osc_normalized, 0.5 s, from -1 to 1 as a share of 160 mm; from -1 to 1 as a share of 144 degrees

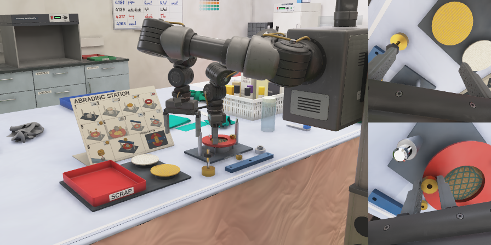R 562 13 78, 0 -1 -100, 78 -63 0, 27. L 518 234 171, 0 0 -100, 90 44 0, 110. Base. Camera -500 1137 596, 72 -64 -28, -67 -74 -2

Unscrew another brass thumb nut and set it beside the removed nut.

[0.000, -0.002, 0.003, 0.000, 0.000, 0.414, 0.75, 0.000, 0.000, 0.000, 0.000, 0.000, 0.000, -1.00, 0.000, 0.000, 0.000]
